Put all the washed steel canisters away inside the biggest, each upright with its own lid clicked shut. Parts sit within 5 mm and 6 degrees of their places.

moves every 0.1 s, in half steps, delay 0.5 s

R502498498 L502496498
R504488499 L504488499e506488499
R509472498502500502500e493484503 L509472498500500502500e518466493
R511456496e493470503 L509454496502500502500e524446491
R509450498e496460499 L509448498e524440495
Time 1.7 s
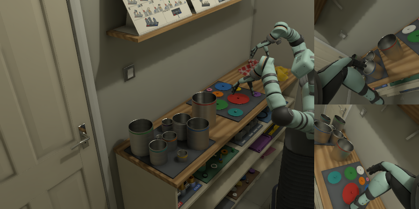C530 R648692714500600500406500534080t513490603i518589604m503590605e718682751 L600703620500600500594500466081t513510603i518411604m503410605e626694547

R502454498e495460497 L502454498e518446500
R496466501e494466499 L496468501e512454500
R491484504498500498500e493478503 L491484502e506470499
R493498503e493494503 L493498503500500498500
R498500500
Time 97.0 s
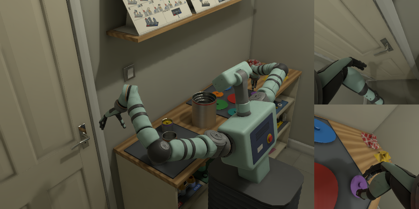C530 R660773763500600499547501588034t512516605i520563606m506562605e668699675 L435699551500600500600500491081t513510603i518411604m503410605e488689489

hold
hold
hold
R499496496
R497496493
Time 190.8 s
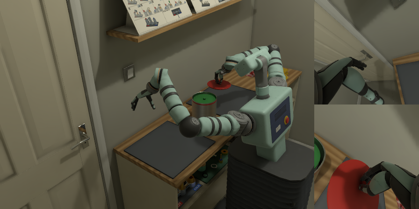C530 R585735720500600500449500586007t513528604i520547605m506550605e668687723 L469699591500600500600500491081t513510603i518411604m503410605e521689528

R450506443498478502500
R461518459498484502500
R478520477500492502500
R492514490500496502500
R499506496
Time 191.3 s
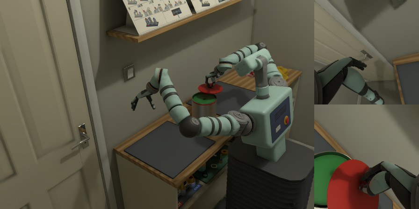C530 R567731697501600500427500568007t513528604i520547605m506550605e647683722 L469699590500600500600500491081t513510603i518411604m503410605e521689528

hold
hold
hold
hold
hold
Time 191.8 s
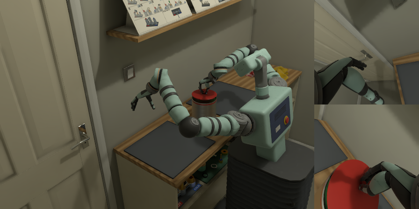C530 R557735687500600500418500558007t513528604i520547605m506550605e636684720 L469699590500600500600500490081t513510603i518411604m503410605e521689528

R505498503
hold
Rt502514495i498493498m499491496
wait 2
R502500498502500498500
R505504497506500499500
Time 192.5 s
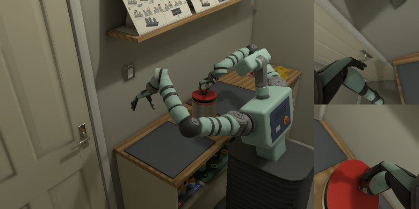C530 R557735687500600500418500558007t513528604i520547605m506550605e636684720 L469699590500600500600500491081t513510603i518411604m503410605e521689528

R505506495509500498500
R503510495509500498500
R503514496
R504516499502500498500
R504516501
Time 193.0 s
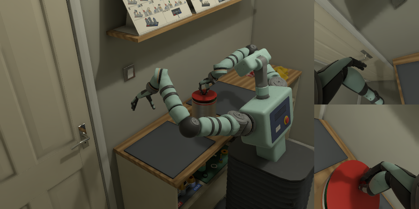C530 R557736687501600501418500558007t514529604i520547606m505549605e635684720 L469699590500600500600500490081t513510603i518411604m503410605e521689528

R504516501t500514495m500492496
R504518501
Rm500493497
hold
hold
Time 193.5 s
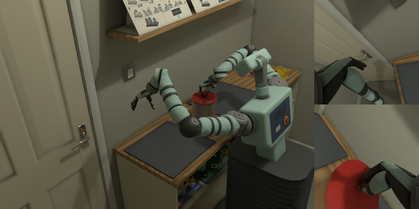C530 R558739686502600506418498558007t514528604i520547606m505549605e633684719 L469699590500600500600500491081t513510603i518411604m503410605e521689528

R504512501
R504508501
R504502501
R504496501
R504492499
R504488499
hold
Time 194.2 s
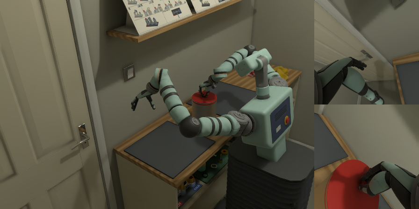C530 R558739686502600506418498558007t514528604i520547605m505549605e632684719 L469699590500600500600500490081t513510603i518411604m503410605e521689528

hold
R504488499t500511497i499494498m500495498
Rt500504499i500498499m500498499
R504482501t500499500i500501500m500500499
R504476501t500498500m500501500
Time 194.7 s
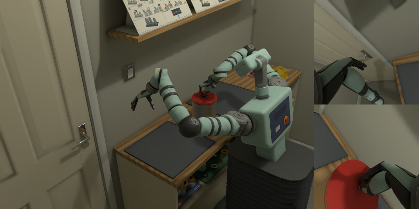C530 R558739686503600506418499558007t514528604i520547606m505550606e632684718 L469699591500600500600500491081t513510603i518411604m503410605e521689528

R504470499t500496500i500504500m500503500
R502458500t499491500i500510500m500508500
R502444500t499487500i500515500m500513500
R504434501t499483500i500518500m500517500
R504440499t500481500i500519500m500518500
R504450499t500480501i500519500m500518500
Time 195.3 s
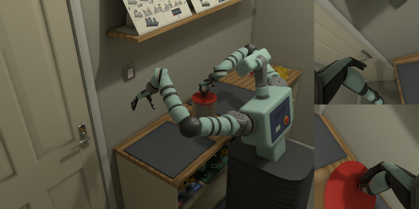C530 R558736686503600506418498558006t514529604i520547605m505549605e633682718 L469699590500600500600500490081t513510603i518411604m503410605e521689528

R502464500t500481500i500519500m500518500
R502478502t500484498m500517499
Rt500491498i500509498m500511499
R504496501
Rm500502500
